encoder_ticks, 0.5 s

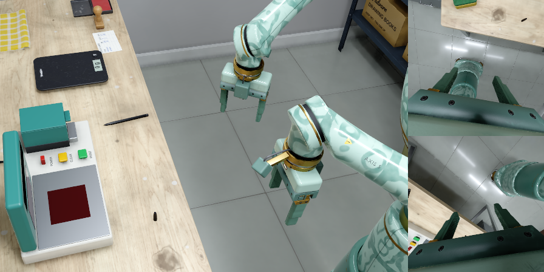R joints 17 53 -46 95 76 -86 2, 340 -359 1073, 0 0 -100, -81 59 0, 80. L joints 24 -9 -45 79 52 -123 87, 379 -37 1132, 6 -1 -100, -5 -100 1, 80. Torso joints 694. Camera 746 468 1895, -25 -66 -71, -95 30 6
2236,2652,1528,3126,2909,1071,2075,80,2325,1945,1538,2947,2636,645,3035,80,694

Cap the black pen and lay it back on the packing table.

2269,2668,1475,3123,2917,1100,1509,70,2409,1926,1465,2856,2600,789,2970,70,695
